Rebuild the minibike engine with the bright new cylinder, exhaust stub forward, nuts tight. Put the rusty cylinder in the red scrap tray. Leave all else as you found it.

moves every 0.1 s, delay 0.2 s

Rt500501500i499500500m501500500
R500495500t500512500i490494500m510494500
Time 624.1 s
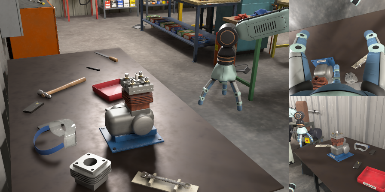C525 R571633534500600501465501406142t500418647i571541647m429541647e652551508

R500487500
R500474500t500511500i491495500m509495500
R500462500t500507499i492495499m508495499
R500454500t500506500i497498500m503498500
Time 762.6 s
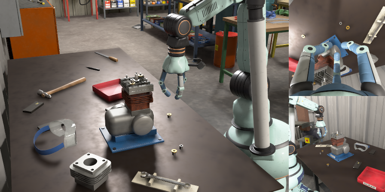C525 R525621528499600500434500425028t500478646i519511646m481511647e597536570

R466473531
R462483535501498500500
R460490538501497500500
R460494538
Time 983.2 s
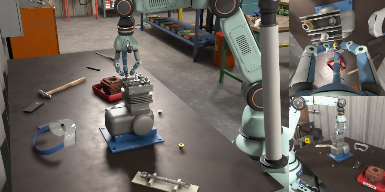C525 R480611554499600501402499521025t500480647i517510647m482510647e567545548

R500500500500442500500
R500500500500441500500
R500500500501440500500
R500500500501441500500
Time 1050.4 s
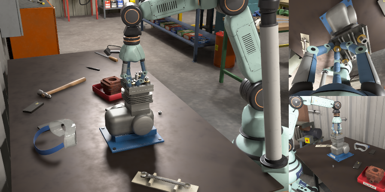C525 R486616538499600501560500580022t500482647i518510647m484510647e573543545

hold
Ri499500500
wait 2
R500494500
R500488500500499500500t500501500i499499500m500499500
R500482500500496500500t500505498i495497498m505497498
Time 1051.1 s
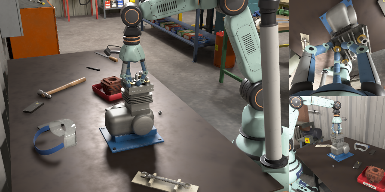C525 R486616538499600501560500580027t500479647i518511647m482511646e572543545

R501478502500492500500t500501500i499499500m500499500
R506479512500484500500t500504499i496497498m504498499
R512483524500477500500t500499501i501500501m498501501
R518491535500472500500m500500501
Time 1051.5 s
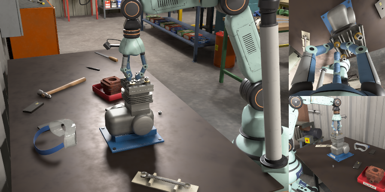C525 R486609539499600501555500584021t500482646i516509646m484509646e573542545

R523498543500469500500
R525502546500467499500
R524503547501467500500
R524506547501467500500
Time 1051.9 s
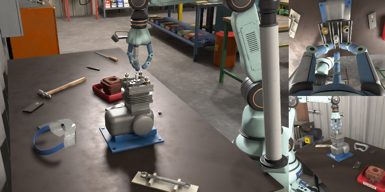C525 R494604553499600500518500598022t500481647i516509647m483509647e581540548

R523509544501468500500
R521519541501466500500
R518530536501463499500
R513540526501464500500
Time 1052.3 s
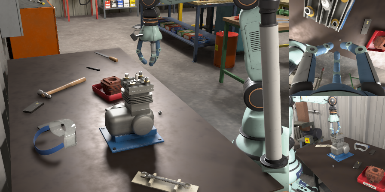C525 R505607573499600500469500595022t500481647i517509647m484509647e589538548

R509547517501465500500
R507550513501466500500
R506550511501468500500
R505551511501469500500
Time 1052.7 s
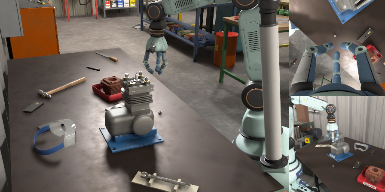C525 R511624585499600500424499565022t500481647i517509647m484509647e588538549

R505551511501468500500
R506551511500468500500
R506550510500469500500
R505544508501472500500
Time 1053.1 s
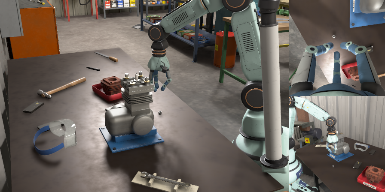C525 R514649590500600501401500517022t500481647i517509647m484509647e578541555

R503536505501477500500
R502526503500483501500
R501516501500490501500
R500507500500495500500
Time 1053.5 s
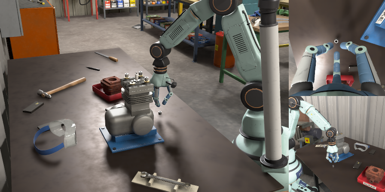C525 R516667593500600500402500478022t500481647i517509647m484509647e570546560

hold
hold
R500500500
hold
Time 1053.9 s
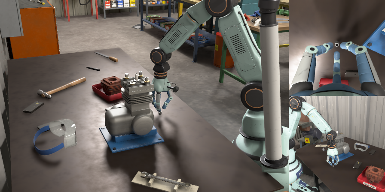C525 R516670594499600500404500472022t500481647i517509647m484509647e569546561

hold
R500501500500495500500
R500502500501488500500
R500504500501480500500
R500506500500476500500
R500507500500480500500
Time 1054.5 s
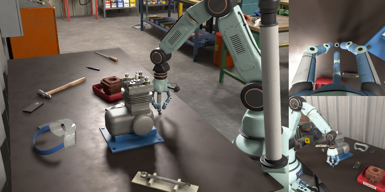C525 R516671594500600501411500455022t500481647i517509647m484509647e569547561

R500507500500486500500
R500508500500493500500
R501508500500498500500t500505500i495497500m505497500
R500505500
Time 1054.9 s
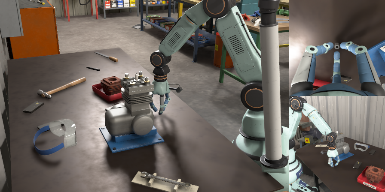C525 R516673594500600501422500437022t500481647i517509647m484509647e567547562

Rt500506500i495497500m505497500
R500500500t500503499i496498498m504498498
Rt500510495i487493493m512493493
Rt500513493i483491490m516491490
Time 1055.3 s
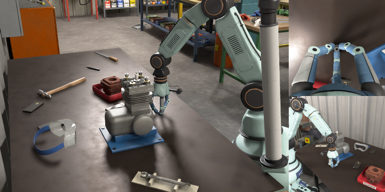C525 R516675594500600501423500436012t500486647i512507647m488507647e566548562

Rt500512494i485492491m514492491
Rt500512494i485491491m515491491
Ri485490490
Rt500512494i484490490m516491491
hold
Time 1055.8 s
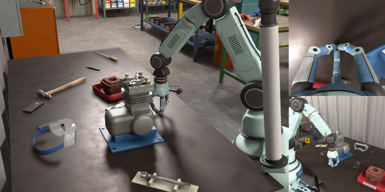C525 R516675594499600501423500436008t500488646i510506646m490506646e566548562

R500499500t500513493m516491490
R500493500
R500485499500498500500
R498476497500491500500t500512494i485491491m515492491
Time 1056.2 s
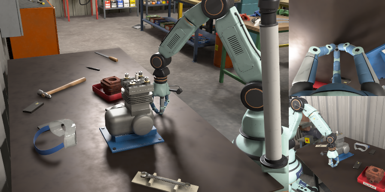C525 R516675594500600501423500436008t500488646i510506646m490505646e566548562

R497467495500484500500
R496457492500477500500
R495450490500471500500
R495448490500469500500i484491490m515491490
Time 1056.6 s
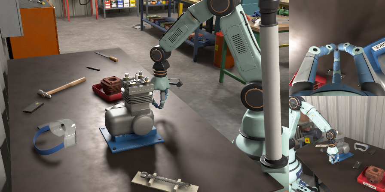C525 R515662592499600501435500424008t500488646i511506646m490506646e575543557

R494446490500469499500
R494446490500470499500
R494446490499469500500
R495447490499469500500
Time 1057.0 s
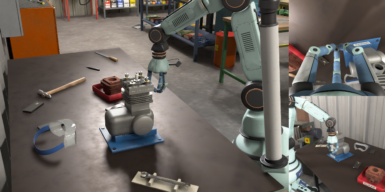C525 R513642588499600501470501405008t500488646i510506646m490505646e582540552

R494448488500469500500
R489452480500466500500
R484458472500464499500
R479472463500465499500
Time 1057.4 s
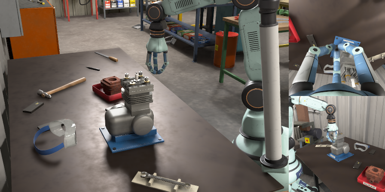C525 R511619583499600501516501401008t500488646i510506646m490505646e589538549

R476483455500466500500
R474491452500468500500
R474493451499469500500
R473495452499470500500
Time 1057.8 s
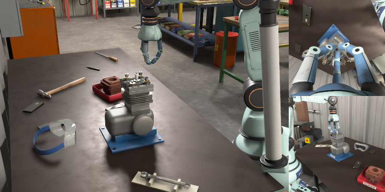C525 R502605568499600502564502423008t500488646i510506646m490505646e587538548

R475496453499470500500
R479502459499471500500t500513493i484490489
R484508470499475500500
R491512485499483500500
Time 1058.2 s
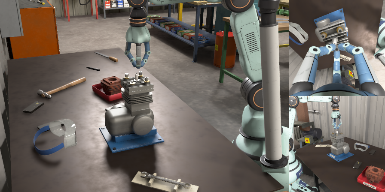C525 R491602547500600501592501461008t500488646i510506646m490505646e577541547

R497514496499490501500
R500509501500495501500t500514492i483490489m516490489
hold
hold
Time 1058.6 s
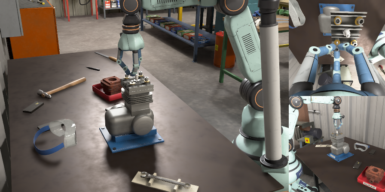C525 R486607539499600501599501489007t500488646i510505646m490505646e573542545

Rm517490489
Ri482489488
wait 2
R501505499
R502509499
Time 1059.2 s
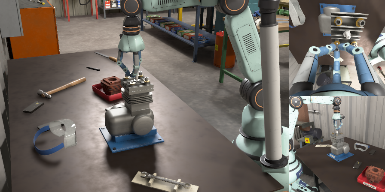C525 R486608539499600501599501489007t500488646i510505646m490505646e573542545

R501508499
R501506500
R500505500
R500505500
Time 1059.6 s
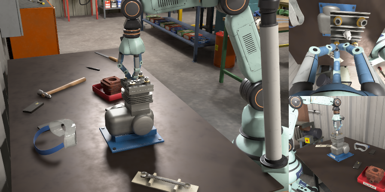C525 R486611539499600501599501489007t500488646i510505646m490505646e573542545

R500504500
R500503500
R500502500
hold
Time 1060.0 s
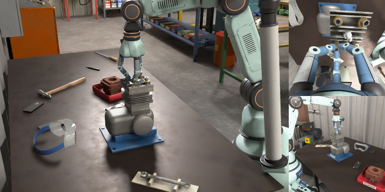C525 R486612539499600501599501489007t500488646i510505646m490505646e573542545

hold
R500501501500523500500
R500501500500547500500
R500501500500556500500
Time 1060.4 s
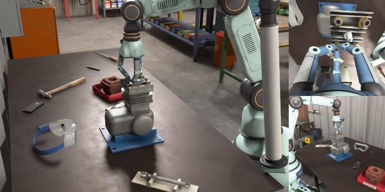C525 R486613539499600501599501485007t500488646i510505646m490505646e573542545

R500501500499556500500
R500501500499557500500
R500501501500557500500t500515492m518489488
R500501501500557500500
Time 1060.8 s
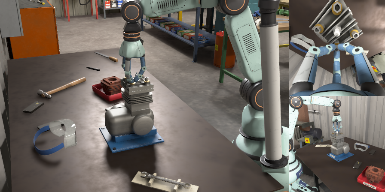C525 R486613539499600500557501418007t500488646i510505646m490505646e573542545

R501501500500556500500
R501501500500555500500
R500501500500556500500
R501501500500556500500
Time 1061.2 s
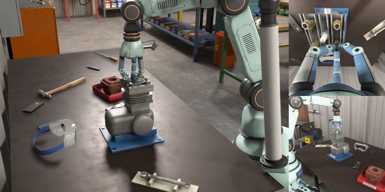C525 R486613539499600501465500406007t500488646i510505646m490505646e573542545

R501501500499556500500
R500501500499557500500
R501501500500557500500
R501501500500556500500
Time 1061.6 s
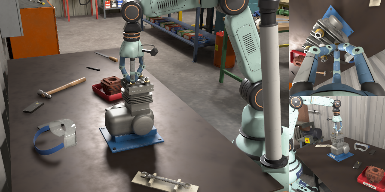C525 R486613539499600501412499453007t500488646i510506646m490505646e573542545

R500501500500556500500
R500501500499556500500
R500501500499557500500
R501501500500557500500
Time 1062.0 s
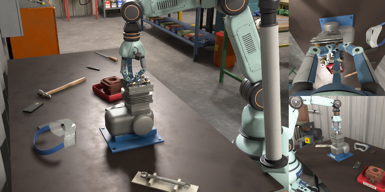C525 R486613539499600501406499535007t500488646i510505646m490506646e573542545

R500501500500556500500i483490489m517489489
R500501500500556500500
R500501500500555500500
R500501500500555500500
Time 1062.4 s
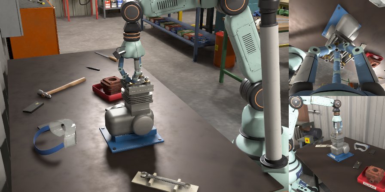C525 R486613539499600501465499594007t500488646i510505646m490505646e573542545

R500501500500556500500
R500501500500556500500
R500501500500556500500
R500501500500556500500
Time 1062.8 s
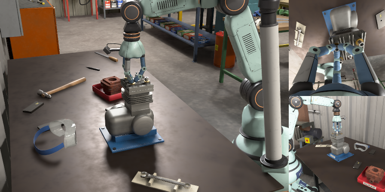C525 R486613539499600501546500589007t500488646i510505646m490505646e573543545

R500501500500552500500t500511495i487493492m513492492
R500501500500532500500t500504499i495497498m505497498
R500501500500512500500t500499500i501500500m499500500
Rt500497500i503502500m497502500
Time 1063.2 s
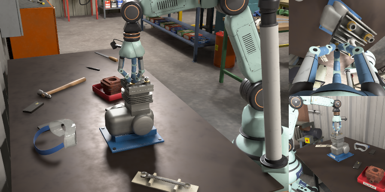C525 R486613539499600500595500531008t500488646i510505646m490505646e573542545

Rt500495500i504503500m496503500
Rt500493500i506504500m493504500
R500500500500500500500i507505500
Rt500497500i508505501
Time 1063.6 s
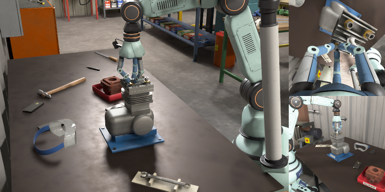C525 R486613539499600501596500527016t500483646i513507645m486508646e573543545

Ri508506502
R501500502i508507503
Ri508507503
Ri508508503
Ri509508503
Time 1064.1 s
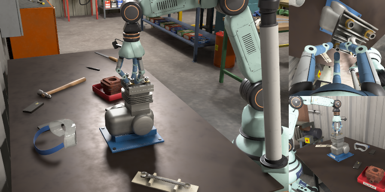C525 R486613538500600501596500527024t500479646i516508645m482510646e573543545

Ri509509503
Ri509509504
Ri510509504
R501500503500493500500i510510504
R501498503500471500500
R501496502500450500500
R501495501499442500500i501502500
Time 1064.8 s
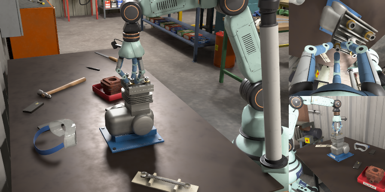C525 R486613539500600501589500545029t500479646i522514648m482510646e573543545

R500497500500441500500i495495498
R499499500500442500500i493494498
R500499500500440500500i494494498
R500499500500441500500
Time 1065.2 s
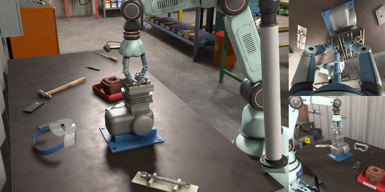C525 R486612539499600501534499594030t500479646i523515648m482510646e573542545

R500500500500442500500
R500500500500441500500
R500500500500442500500
R499501500500441499500
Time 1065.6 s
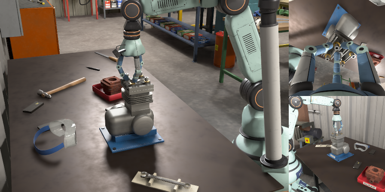C525 R486611539499600501439499579025t500479646i518510647m482507646e573542545

R499501501500441499500m500502501
R500500500500441500500
R501499500500441500500
R500500500500440500500
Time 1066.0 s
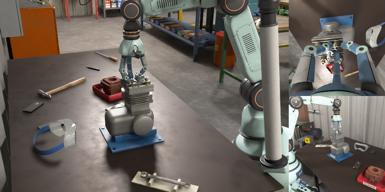C525 R486611539499600501401499514026t500479646i518510647m482510646e573542545

R499500500500441500500
R500500500500442499500
R500500500500440499500
R500500500500441500500
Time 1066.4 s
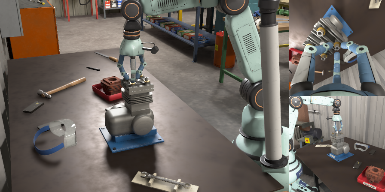C525 R486611539500600501435500424026t500479646i518510647m482511647e573542545

R500500500500442500500
R500501500500442500500
R500502500500442500500
R500504500500440500500
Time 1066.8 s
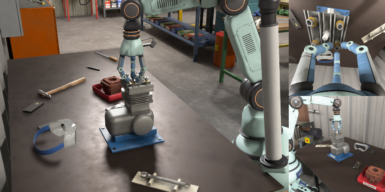C525 R486611539500600501517501401026t500479646i518510647m482511647e573543545

R500504500500449500500t500505500i496498500m504497500
R500503500500471500500
Ri496498500m504497500
R501500500500499500500t500505500i495497500m505497500
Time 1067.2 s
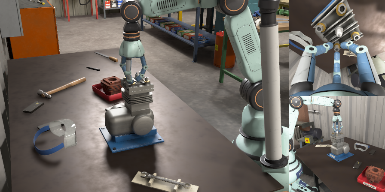C525 R486613539500600501575501434022t500482646i517510647m484510647e573543545

Rt500502500i497499500m502499500
Rt500506498i492495496m508495496
Rt500512493i484491490m517491489
Rt500511494i488493492m514492491
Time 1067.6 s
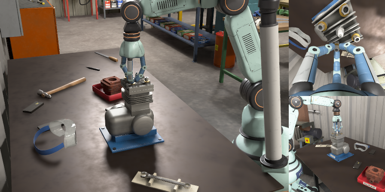C525 R486613539500600501577501436013t500486647i512507647m487507647e573543545

Rm513493492
R500499500t500511495i487492492m515491491
Rt500513493i485491490m517490489
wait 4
R500498500
hold
Rm517490489
Rt500515492i482489488m520488487
Rt500517490i480488485m522487484
Rt500518489i478487484m524486483
R500498500500517501500
R500498500500541501500i479488485m523487484
